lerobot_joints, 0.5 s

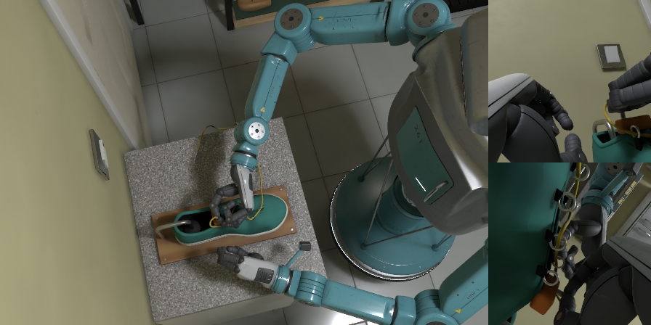R joints 74 34 -82 87 -45 3 31, 646 -21 138, 93 32 -17, -32 95 0, 0, tips 17 39 107, 19 52 109, 7 45 63. L joints 44 23 -46 80 37 7 31, 649 41 112, 54 -75 -40, -61 -2 -79, 1, tips 17 -36 106, 18 -59 108, 6 -44 74. Torso joints 301. Base. Camera 656 272 1400, -9 -30 -95, -94 33 -2
{"right_j1.pos": 73.7, "right_j2.pos": 33.9, "right_j3.pos": -81.8, "right_j4.pos": 87.3, "right_j5.pos": -45.1, "right_j6.pos": 3.4, "right_j7.pos": 31.4, "right_grip.pos": 0, "right_thumb_x.pos": 17.3, "right_thumb_y.pos": 38.7, "right_thumb_z.pos": 106.6, "right_index_x.pos": 18.9, "right_index_y.pos": 52.3, "right_index_z.pos": 108.5, "right_middle_x.pos": 6.6, "right_middle_y.pos": 44.6, "right_middle_z.pos": 63.1, "left_j1.pos": 43.7, "left_j2.pos": 23.4, "left_j3.pos": -46.5, "left_j4.pos": 79.7, "left_j5.pos": 37.4, "left_j6.pos": 7.0, "left_j7.pos": 31.5, "left_grip.pos": 1, "left_thumb_x.pos": 17.4, "left_thumb_y.pos": -35.6, "left_thumb_z.pos": 106.2, "left_index_x.pos": 18.5, "left_index_y.pos": -59.1, "left_index_z.pos": 108.0, "left_middle_x.pos": 6.2, "left_middle_y.pos": -43.7, "left_middle_z.pos": 73.7, "t1.pos": 301.3, "forward.pos": 0.0, "left.pos": 0.0, "turn_left.pos": 0.0}

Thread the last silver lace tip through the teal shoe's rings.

{"right_j1.pos": 77.2, "right_j2.pos": 46.1, "right_j3.pos": -84.2, "right_j4.pos": 100.0, "right_j5.pos": -42.9, "right_j6.pos": 2.4, "right_j7.pos": 33.3, "right_grip.pos": 7, "right_thumb_x.pos": 17.4, "right_thumb_y.pos": 31.2, "right_thumb_z.pos": 106.7, "right_index_x.pos": 17.7, "right_index_y.pos": 62.8, "right_index_z.pos": 107.4, "right_middle_x.pos": 6.7, "right_middle_y.pos": 43.6, "right_middle_z.pos": 73.6, "left_j1.pos": 43.6, "left_j2.pos": 23.5, "left_j3.pos": -46.4, "left_j4.pos": 79.8, "left_j5.pos": 37.4, "left_j6.pos": 7.1, "left_j7.pos": 31.4, "left_grip.pos": 1, "left_thumb_x.pos": 17.5, "left_thumb_y.pos": -36.1, "left_thumb_z.pos": 106.1, "left_index_x.pos": 18.1, "left_index_y.pos": -58.7, "left_index_z.pos": 107.9, "left_middle_x.pos": 6.3, "left_middle_y.pos": -43.7, "left_middle_z.pos": 73.6, "t1.pos": 301.6, "forward.pos": 0.0, "left.pos": 0.0, "turn_left.pos": 0.0}
